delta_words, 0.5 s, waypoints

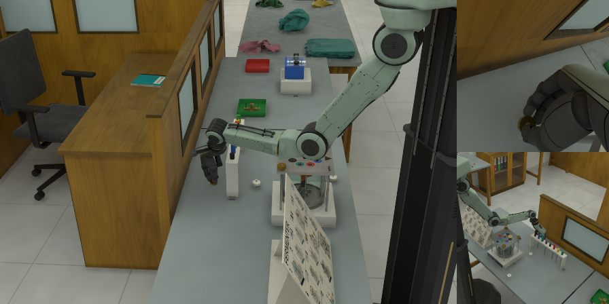R -87 1083 1736, 14 99 -9, -35 13 93, 11, tips 20 43 147, 31 75 149, 8 73 148, -14 51 67. Base. Camera 1151, -1 49 87, 100 3 0

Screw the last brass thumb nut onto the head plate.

R left 2 up 98 near 50 tipaway 1 ccw 20 close 11t502515496i499492498m499493498r500500500 B500500500
